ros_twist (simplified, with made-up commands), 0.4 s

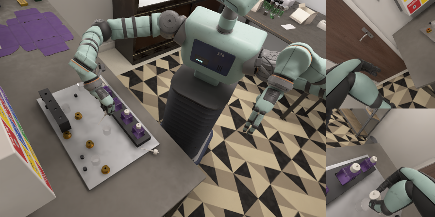R 538 -238 124, 4 -1 -100, 17 99 0, 9, tips 13 23 104, 13 51 105, 6 38 53. L 413 227 311, 0 0 -100, -100 0 0, 81, tips 13 10 103, 18 -89 104, 3 -90 105. Base. Camera 905 119 784, -60 -22 -77, -49 86 14

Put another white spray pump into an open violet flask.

right_twist: {linear: {x: -0.059, y: -0.024, z: 0.036}, angular: {x: 0.33, y: 0.90, z: -0.81}}
right_gripper: {position: 0.000}
right_thumb: {thumb_x: 0.000, thumb_y: 0.000, thumb_z: 0.000}
right_index: {index_x: 0.000, index_y: 0.000, index_z: 0.000}
right_middle: {middle_x: 0.000, middle_y: 0.000, middle_z: 0.000}
left_twist: {linear: {x: -0.001, y: 0.000, z: 0.000}, angular: {x: 0.00, y: 0.00, z: 0.00}}
left_gripper: {position: 0.081}
left_thumb: {thumb_x: 0.000, thumb_y: 0.000, thumb_z: 0.000}
left_index: {index_x: 0.000, index_y: 0.000, index_z: 0.000}
left_middle: {middle_x: 0.000, middle_y: 0.000, middle_z: 0.000}
cmd_vel: {linear: {x: 0.000, y: 0.000}, angular: {z: 0.000}}
